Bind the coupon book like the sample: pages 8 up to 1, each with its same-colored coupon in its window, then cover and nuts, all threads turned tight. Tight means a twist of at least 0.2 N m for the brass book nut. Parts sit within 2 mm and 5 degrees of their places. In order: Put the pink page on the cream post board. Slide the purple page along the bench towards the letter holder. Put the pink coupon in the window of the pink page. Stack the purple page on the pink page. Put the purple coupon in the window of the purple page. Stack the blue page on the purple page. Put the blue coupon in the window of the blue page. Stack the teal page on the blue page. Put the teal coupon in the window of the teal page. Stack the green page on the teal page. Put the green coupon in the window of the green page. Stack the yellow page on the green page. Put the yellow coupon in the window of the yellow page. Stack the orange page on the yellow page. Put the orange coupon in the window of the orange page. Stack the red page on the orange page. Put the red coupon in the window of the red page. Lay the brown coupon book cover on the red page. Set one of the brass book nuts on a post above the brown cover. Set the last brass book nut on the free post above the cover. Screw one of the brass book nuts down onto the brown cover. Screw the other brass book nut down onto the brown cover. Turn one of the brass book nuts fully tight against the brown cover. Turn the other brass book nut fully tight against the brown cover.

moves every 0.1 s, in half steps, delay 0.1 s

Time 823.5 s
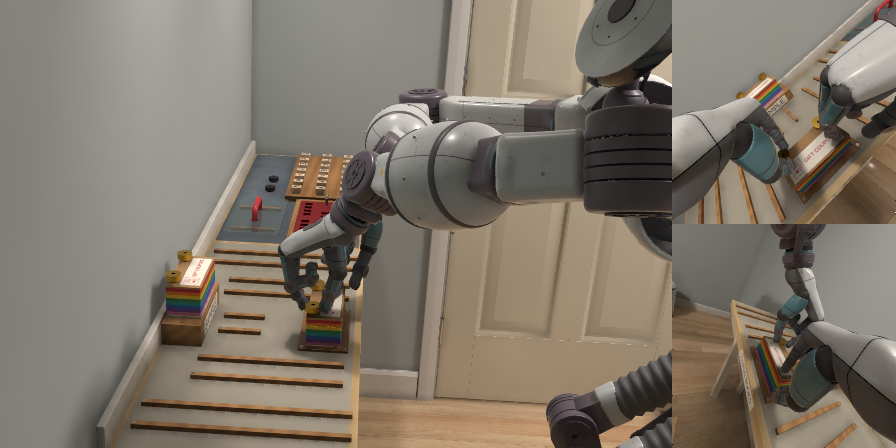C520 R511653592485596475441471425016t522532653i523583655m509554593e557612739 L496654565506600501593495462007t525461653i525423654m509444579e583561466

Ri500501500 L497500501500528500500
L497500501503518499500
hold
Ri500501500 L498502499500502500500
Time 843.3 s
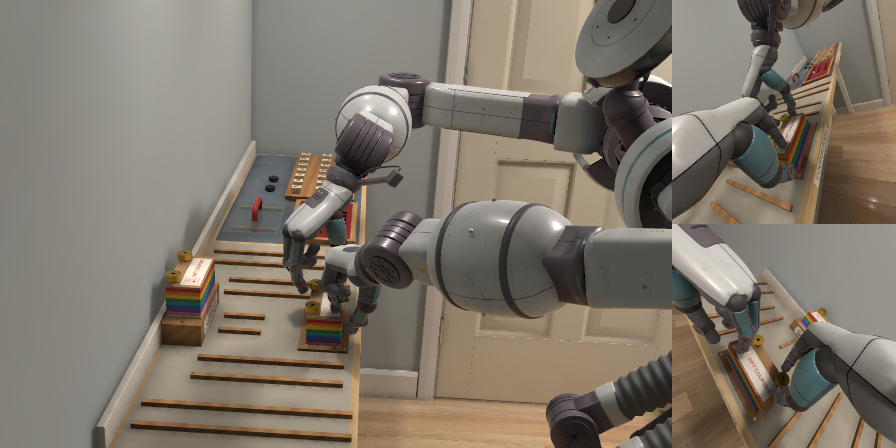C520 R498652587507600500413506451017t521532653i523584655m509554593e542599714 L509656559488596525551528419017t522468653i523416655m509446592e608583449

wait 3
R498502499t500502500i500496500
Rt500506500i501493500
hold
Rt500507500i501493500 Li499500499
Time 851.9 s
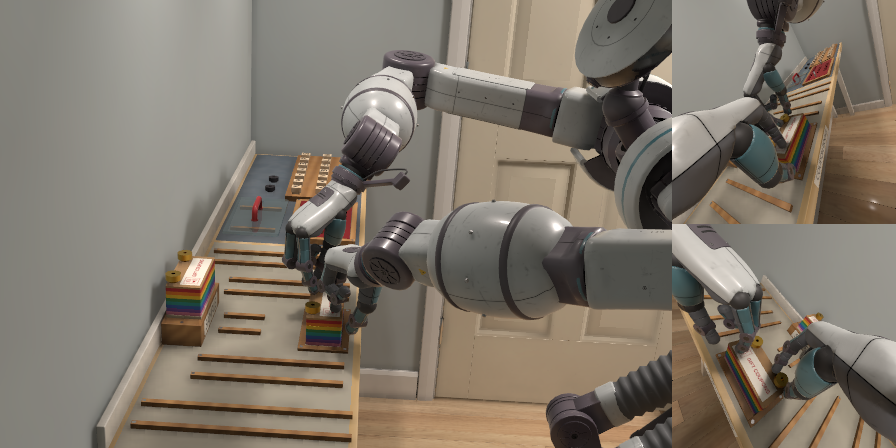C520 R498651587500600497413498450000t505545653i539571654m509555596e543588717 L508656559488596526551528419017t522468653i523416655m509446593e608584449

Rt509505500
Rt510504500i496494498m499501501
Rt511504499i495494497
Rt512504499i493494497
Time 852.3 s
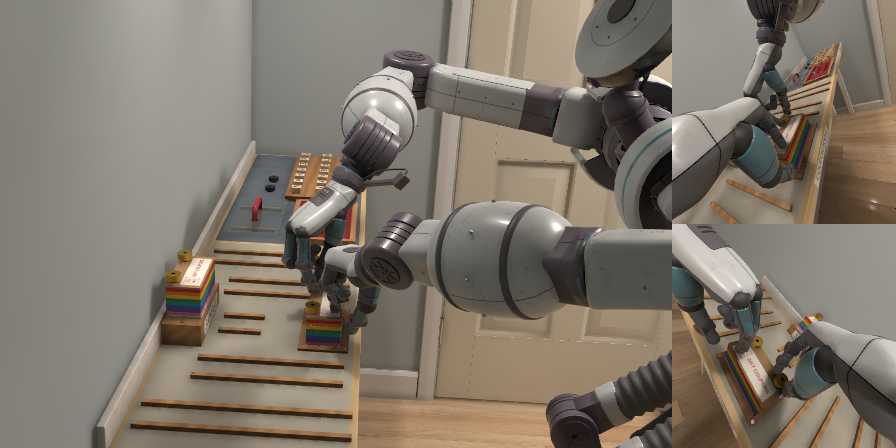C520 R498651587500600497413498450000t507544653i537572655m509555597e543588717 L508656559488596526551528419017t522468653i523416654m509446593e608584449

Rt513504498i493495497
Rt514505498i493494497
Rt514506498i494494497
Rt514507498i495493497 Li499501501
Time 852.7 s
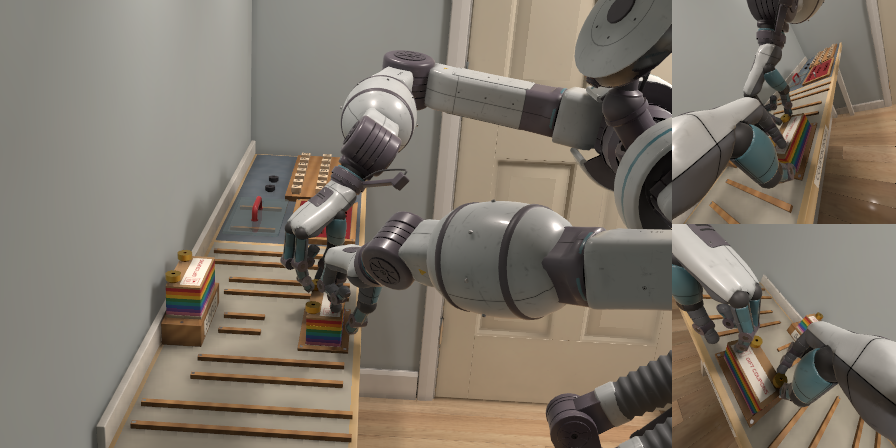C520 R497652588500600497413498450004t513540652i528574654m508556597e543588717 L508656559488596526551528419017t522468653i523417654m509446593e608584449

Rt509497501i496504501
Rt508494501i497506501m500500501 Li499500501
Rt507493501i499508501 Li499499500
Rt504496500i502505500
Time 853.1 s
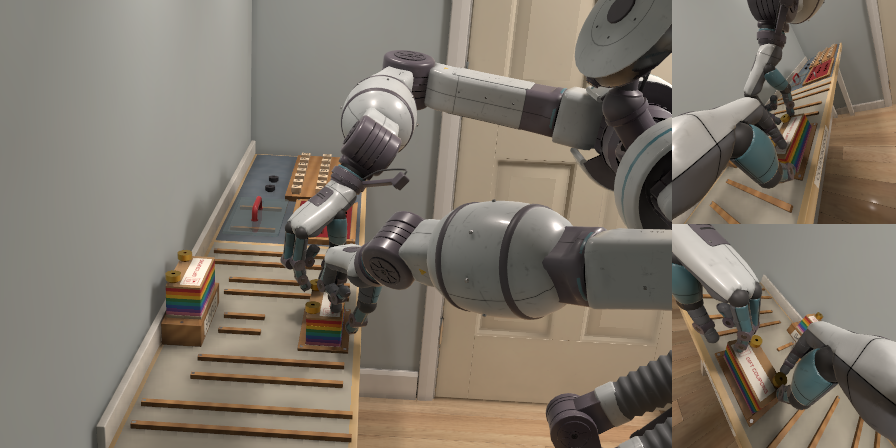C520 R498651588500600497414498450014t517534653i523580655m508556598e543588717 L508655559488596526551528419017t522468653i523417655m509446593e608584449

Rt496500500i508501500
Rt489506500i514496500
Rt486510500i515492500
Rt490510500i511491499
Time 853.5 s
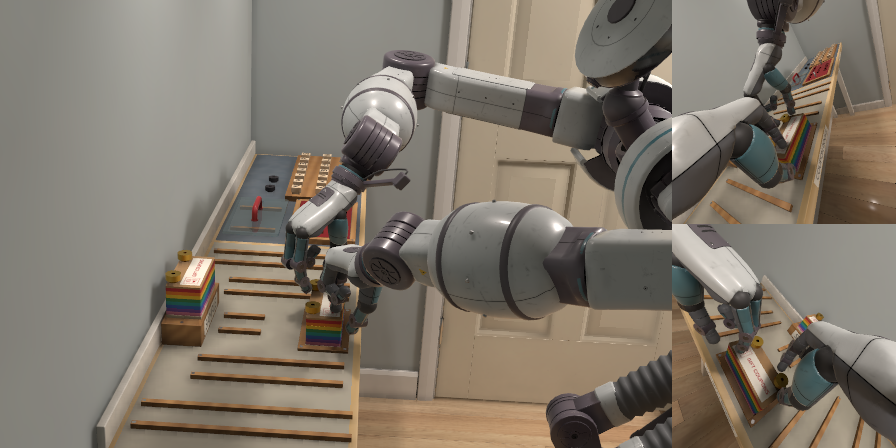C520 R498651587500600497413498450013t510535653i534580655m508556598e543588716 L508656559488596526551528419017t522468653i523416655m509446593e608584449

Rt498510500i502491499
Rt506511500i496490498
Rt509511499i493489497
Rt509505499i495494498
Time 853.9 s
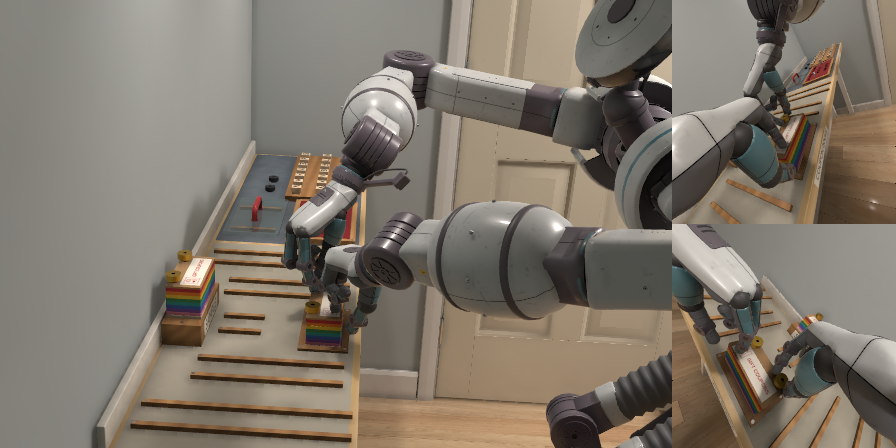C520 R498651587500600497413498450000t506546654i538569654m508556598e543588717 L508656559488596526551528419017t522468653i523416655m509446593e608584449

Rt509504499
Rt510504499i495495498
Rt511504499i494496498 Li500500499
Rt513504499i493496498
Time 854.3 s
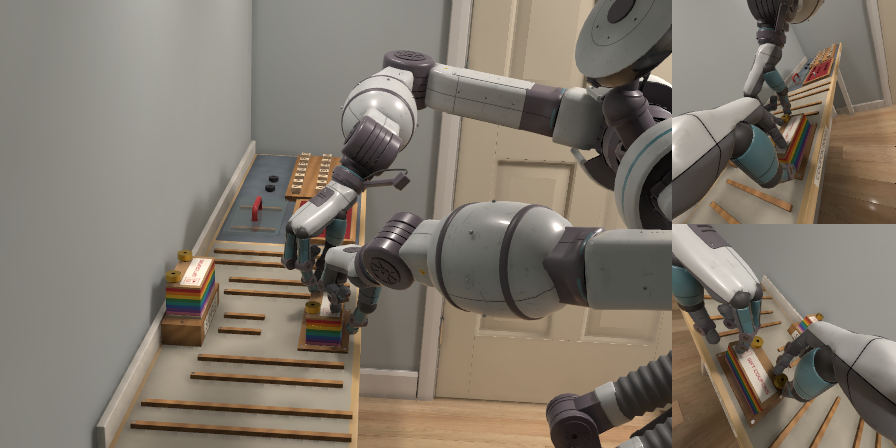C520 R498652587500600497413498450000t507544653i536571654m508556598e543588717 L508656559488596526551528419017t522468653i523416655m509446593e608584449

Rt514505498i493496497
Rt515506498i494495497
Rt514508498i495494497
Rt513509498
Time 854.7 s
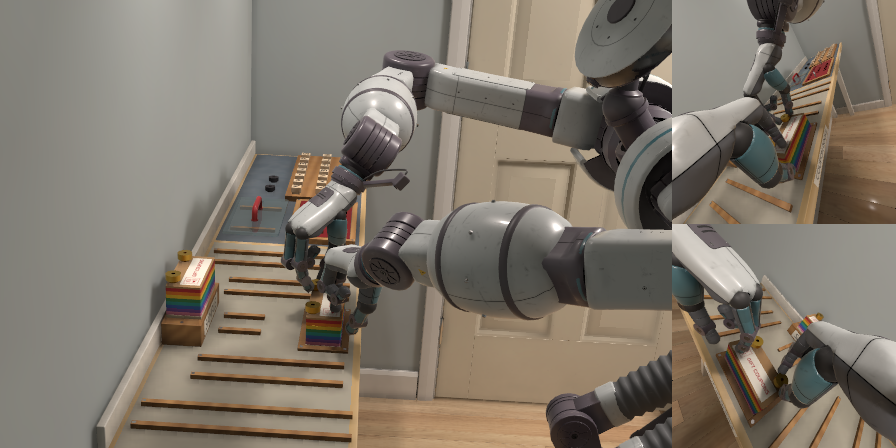C520 R498652587500600497414498450006t512539653i527575654m508556598e543588717 L508656559488596526551528419017t522468653i523416654m509446593e608584449

Rt510507498i498494498
Rt508500500i499501500 Li499500501
Rt506494500i499507500
Rt506494501
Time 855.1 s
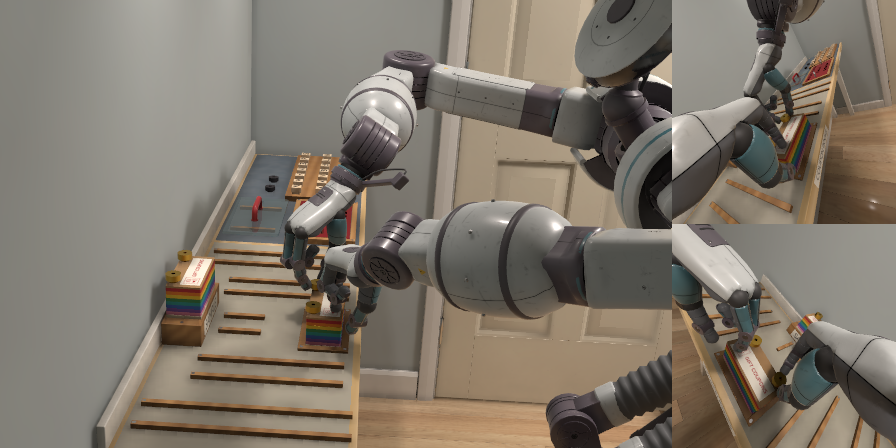C520 R497652588500600497413498450008t515537652i524577654m508556598e543588717 L508656559488596526551528419017t522468653i523417654m509446593e608584449

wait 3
Rt500501500
Rt501501500m500499498
Rt503502500i499501501m500499497
Rt505502500m500498496
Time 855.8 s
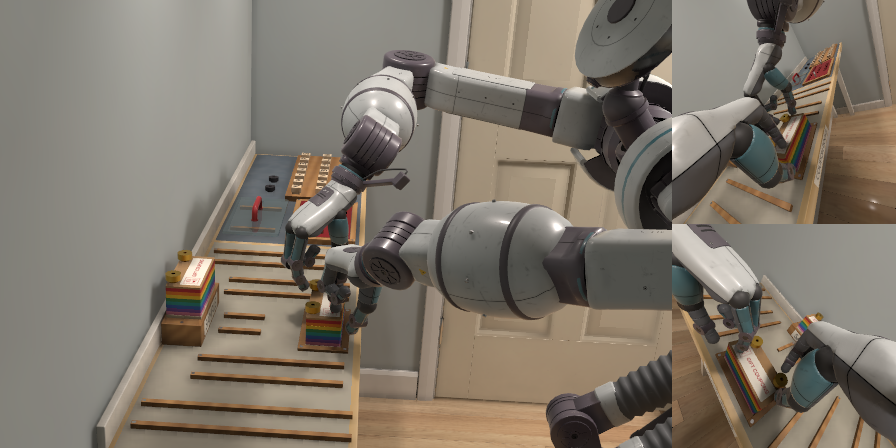C520 R498651587500600497414498450018t517531653i523582654m508556598e543588717 L508656559488596526551528419017t522468653i523416655m509446593e608584449

Rt506500500i499503501m500499497
Rt506500500m500499497
R501502498t507500500
hold
Rt507501500
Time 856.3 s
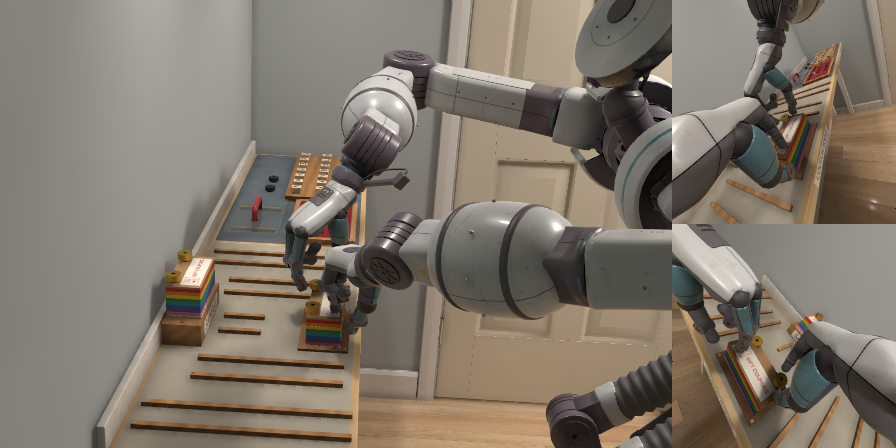C520 R498651588500600497414498450020t519529653i523585655m508554593e543588717 L508656559488596526551528419017t522468653i523416655m509446593e608584449

R498500499 L498500499500500500500
R499500497t507502500
Rt507502500 L500502500
Rt507503500 Li500500499
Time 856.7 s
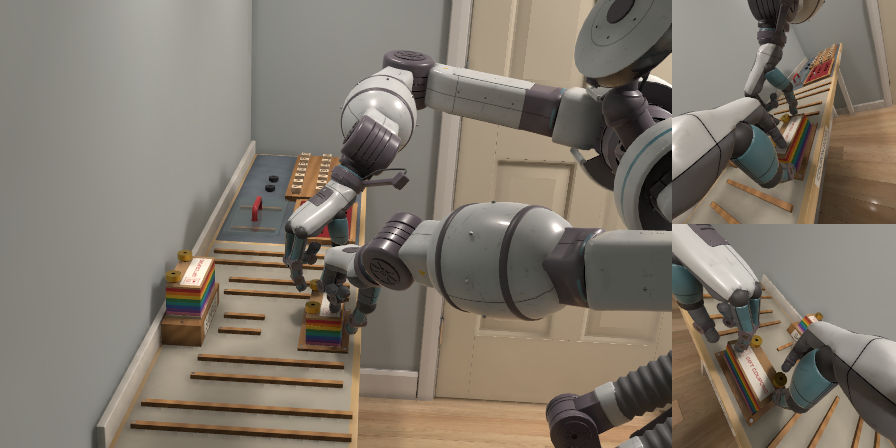C520 R497652588500600497414499450020t520528653i523585655m508554593e543588717 L508656559487596526551529419017t522468653i523416655m509446593e608584449

hold
Rt507504500
Rt504503500i500497500
Rt502502500i501494500 Li500500501
R501502498i501494500
R500502500t502501500i501494500
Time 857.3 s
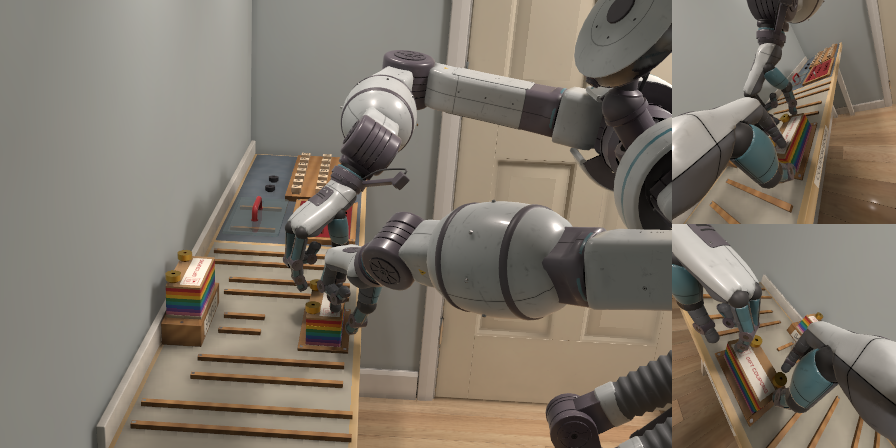C520 R498651588500600497414499450019t520529654i523583655m508554593e543588717 L508656559488596526551528419017t522468653i523416654m509446593e608584449

R500500500500500500500i501494500 Li500501500
Rt502501500i501494500
Rt502504499i500497499
Rt502508499i501494498m500500498
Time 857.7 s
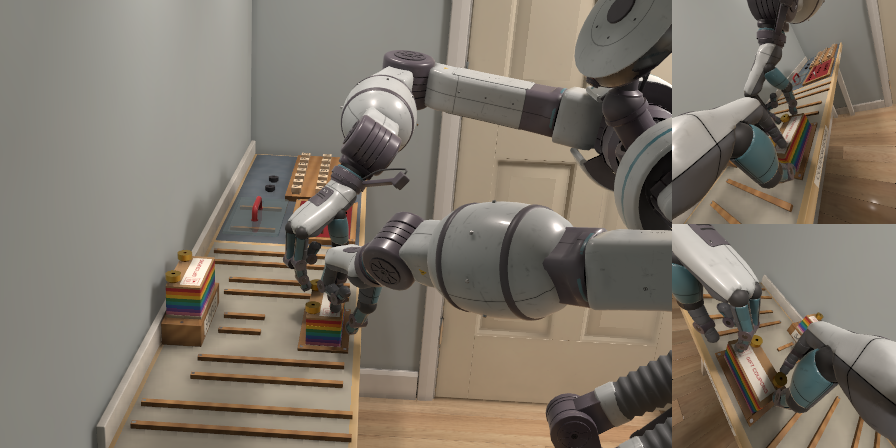C520 R498651588500600497414498450016t520529653i524577655m508554593e543588717 L508656559487596526551529419017t522468653i523416655m509446593e608584449

Rt502512498i501491497m500499496
Rt502513498i501489497
R500500500t503513498i502488497m501500496
Rt504512498m501500496
Ri502489497m500500496
